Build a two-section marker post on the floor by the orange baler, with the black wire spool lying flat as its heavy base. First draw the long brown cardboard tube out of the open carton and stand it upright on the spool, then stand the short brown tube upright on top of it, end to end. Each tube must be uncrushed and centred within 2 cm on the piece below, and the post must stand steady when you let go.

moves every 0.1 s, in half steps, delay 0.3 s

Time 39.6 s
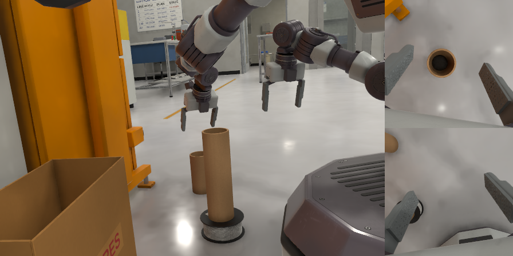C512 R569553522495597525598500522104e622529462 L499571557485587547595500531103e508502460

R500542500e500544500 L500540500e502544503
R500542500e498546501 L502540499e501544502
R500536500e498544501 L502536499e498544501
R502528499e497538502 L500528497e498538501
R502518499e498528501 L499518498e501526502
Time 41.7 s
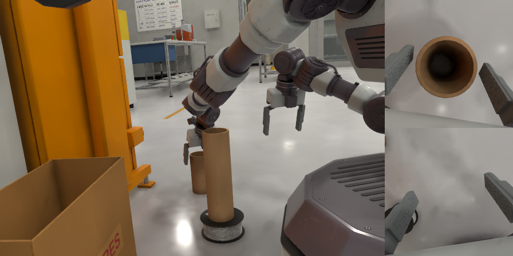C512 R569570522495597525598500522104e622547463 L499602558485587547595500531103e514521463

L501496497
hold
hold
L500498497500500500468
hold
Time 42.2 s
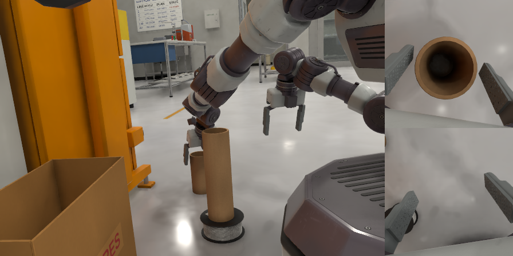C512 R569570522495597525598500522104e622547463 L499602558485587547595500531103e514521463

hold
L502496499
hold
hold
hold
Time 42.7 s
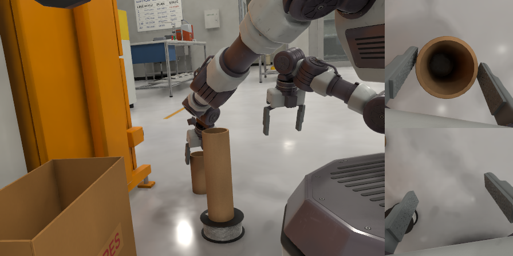C512 R569570522495597525598500522104e622547463 L499602558485587547595500531086e514521463

L502496499500500500497
hold
hold
hold
hold
hold
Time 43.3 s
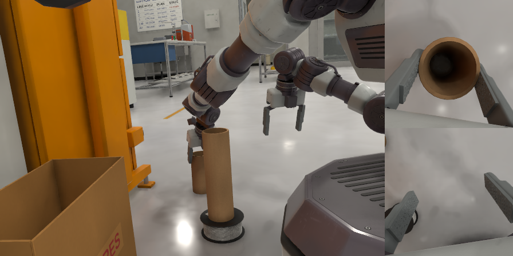C512 R569570522495597525598500522104e622547463 L499602558485587547595500531072e514521463

L500496497500500500496
L500496497500500500509
hold
hold
hold
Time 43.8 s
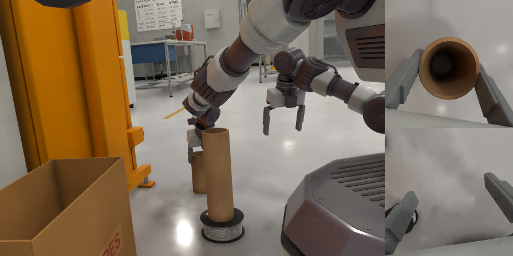C512 R569570522495597525598500522104e622547463 L499602557485587547595500531072e514521463

L500496500
hold
hold
hold
R500496497 L499494498
R500490497e499492498 L499486498e500492500
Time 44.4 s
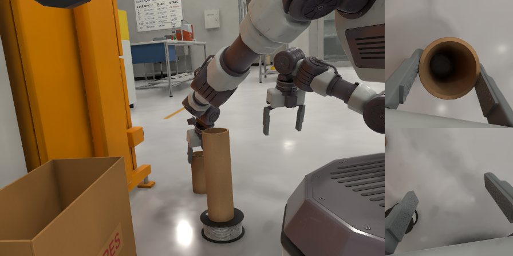C512 R569570522495597525598500522104e622547463 L499602558485587547595500531072e515520463

R500480500e499482498 L500476497e500480500
R500468500e500468500 L502466499e503468500
R500460500e500460500 L502456499e501462502
R502450499e500456500 L502448499e499458498
R502444499e498454501 L500442497e495456496
R500446500e498454501 L500444497e496454498
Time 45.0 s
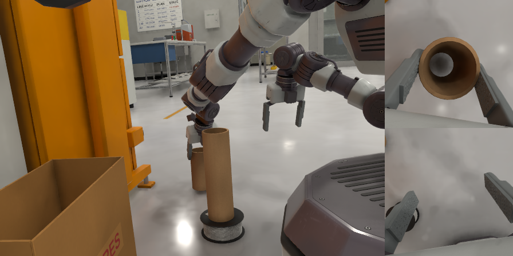C512 R569565522495597525598500522104e622541463 L499596558485587547595500531072e514515463

R500452500e498456501 L502450499e500454500
R502460499e500460500 L502456499e504458502
R502462499e502460499 L502458499e504458502
R502458499e502458499 L502454499e503458500
R500456500e500458500 L502456499e504456502
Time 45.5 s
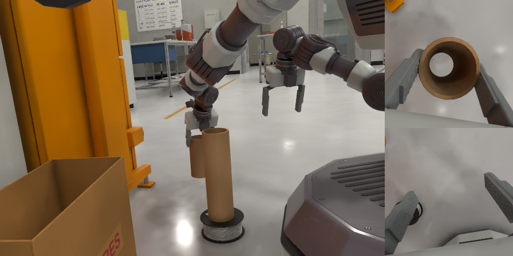C512 R569553522495597525598500522104e621530463 L499584558485587547595500531072e513504462

R500456500e500458500 L502456499e503458500
R500458500e499460498 L500456497e503458500
R502458499e499458498 L502456499e503458500
R502458499e500458497 L500456497e504456502
R502460499e502458499 L502456499e504456502
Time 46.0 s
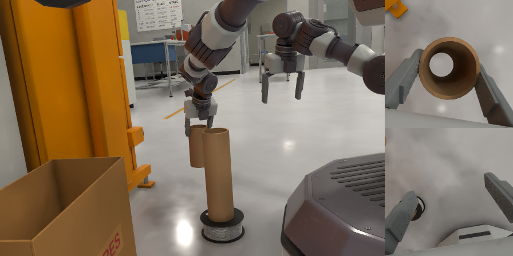C512 R569542522495597525598500522104e622520463 L499574558485587547595500531072e513494462

R502458499e502458499 L502454499e504456502
R502458499e500458500 L502456499e504456502
R500456500e500458500 L500454497e501456502
R500458500e500458500 L502456499e501458502
R500460500e500460500 L502456499e504460502
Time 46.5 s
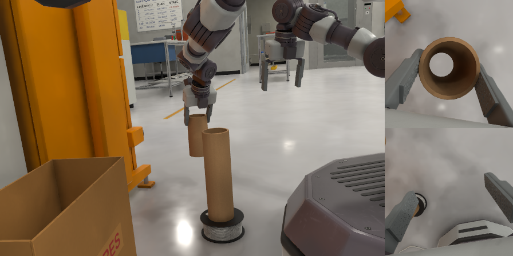C512 R569532522495597525598500522104e622510463 L499563558485587547595500531072e513484462

R502458499e499460498 L503456498e504458502
R502458499e499458498 L502456496e503458500
R502458499e500458500 L500454497e504456502
R502458499e500458500 L500456497e504456502
R502456499e500458500 L502454499e505456504
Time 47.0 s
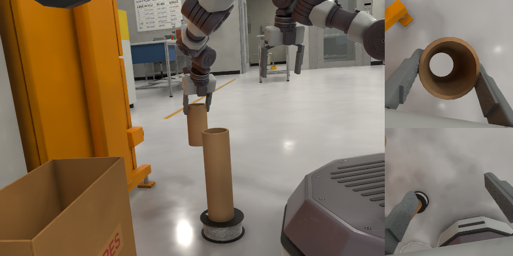C512 R569522522495597525598500522104e622500463 L499553558485587547595500531072e513474462

R502458499e500458500 L502456499e505458504
R500462500e502458499 L502458499e505458504
R502468499e503462498 L500466497e509458506
R502478499e502470496 L502476496e512466506
R502488499e500484497 L503486498e511480505
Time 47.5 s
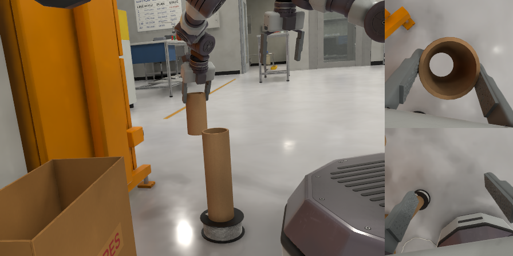C512 R569512522495597525598500522104e622489463 L499543558485587547595500531072e513464462

Le507492503
hold
hold
L502482479
L508470455502498499500
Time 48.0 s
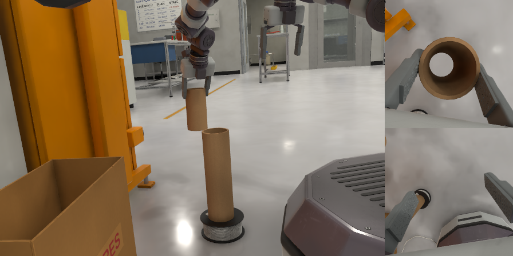C512 R569510522495597525598500522104e622486463 L499541558485587547595500531072e514459463

L511458429
L516448411500496500500
L516442401
L517440398500496500500e456520433
L517442398500496500500e466514444
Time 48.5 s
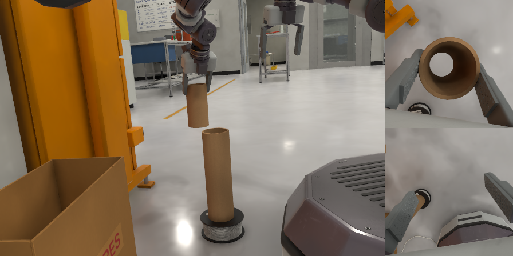C512 R569509522495597525598500522104e622486463 L501534546484587547595500532072e502467449

L517442398500496500500e468500457
L515448399500496500500e457478466
L515454399498494501500e431434478
L517466395498494501500e420404483
L518476385497494500500e426398481
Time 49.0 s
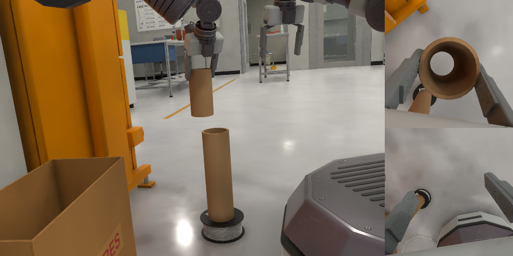C512 R569509522495597525598500522104e622485463 L505520521483586548594499535072e491468434

L519490380497496500500e439406479
L520496381497494500500e455420488
L517506388e473444489
L514516400499496498500e482478478
L510528430e496506476
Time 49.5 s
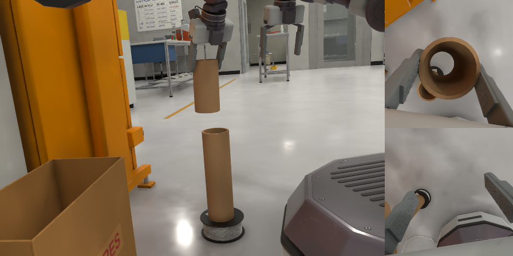C512 R569509522495597525598500522104e622485463 L510515493480586547592500540072e475446429

L507534461498498501500e500518486
L505522487498498501500
L504508495
hold
hold
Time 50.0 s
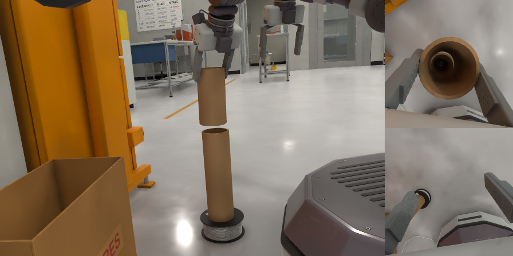C512 R569509522495597525598500522104e622486463 L512521478479587546591500542072e473445426

hold
hold
hold
L503496501
L504496502
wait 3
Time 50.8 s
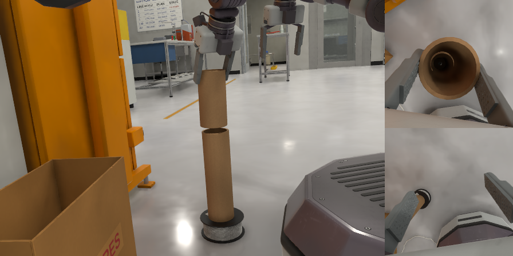C512 R569509522495597525598500522104e622486463 L512521478479587545591500542072e473446425

L502506496497500500500
L502514496496500498500e495496493
L502516496496500498500e495494493
L500512497e497494495
L500510497
L502510499
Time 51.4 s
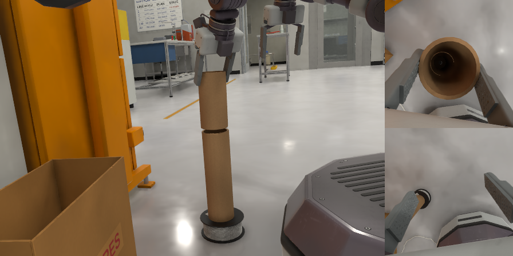C512 R569509522495597525598500522104e622486463 L512524478480588544591500542072e473445425

hold
hold
hold
L502502499
hold
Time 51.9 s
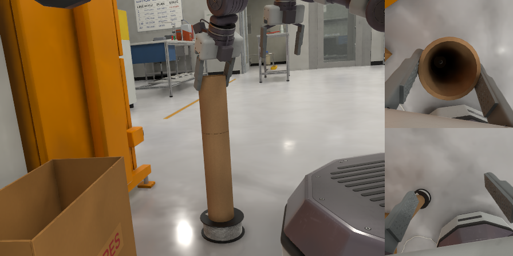C512 R569509522495597525598500522104e622486463 L512526478480588544591500542072e473446424

hold
L502502499500500500532
L502500499
hold
L502496499500500500500
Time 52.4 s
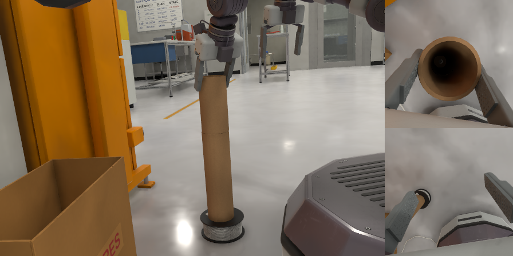C512 R569509522495597525598500522104e622486463 L512526478480588543591500542072e473446424

hold
hold
hold
hold
L503488500497502500500
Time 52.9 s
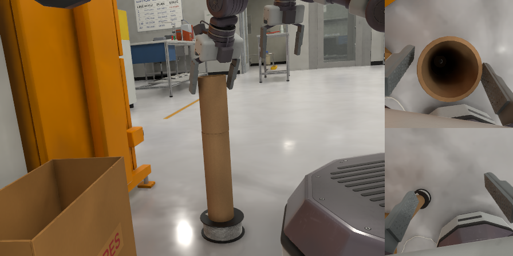C512 R569509522495597525598500522104e622486463 L512527478480588543591500542104e473446424

L504470499493508497500
L506448498487514495500e487444516
L505432494481520494500e484418519
L505422494478522493500e487408519
L506422491478522493500e489410512
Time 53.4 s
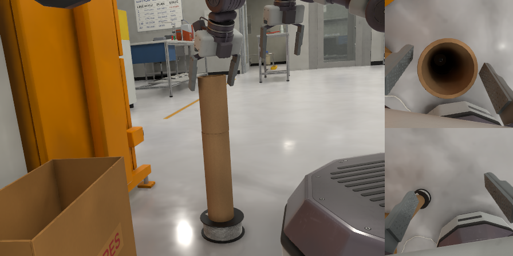C512 R569509522495597525598500522104e622486463 L512522478484590540593500537104e471441425

L504432492479520495500e492420510
L505444494483516497500e495432511
L504464495489510498500e500456507
Le500482503
hold
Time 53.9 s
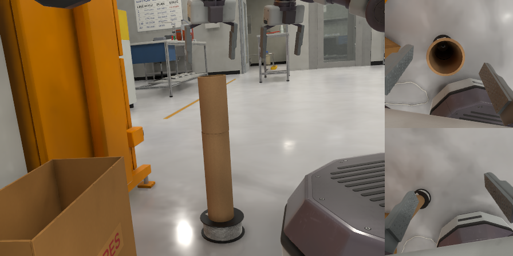C512 R569509522495597525598500522104e622486463 L513505476495596526598500521104e469420429

hold
hold
hold
hold
hold
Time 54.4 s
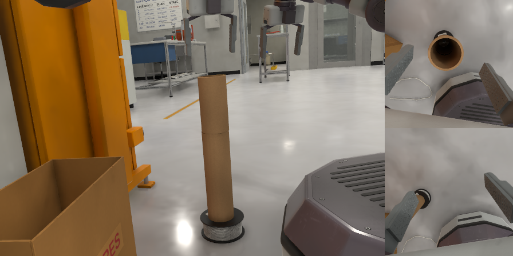C512 R569509522495597525598500522104e622486463 L513503476496597524598500519104e469418429

hold
hold
hold
hold
hold
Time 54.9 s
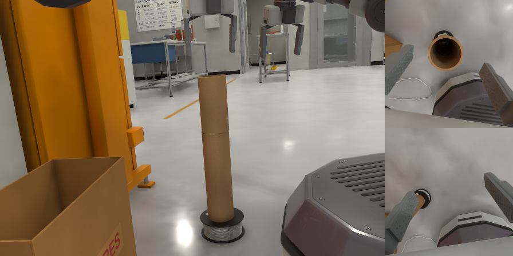C512 R569509522495597525598500522104e622486463 L513503476496597524598500519104e469418429

done
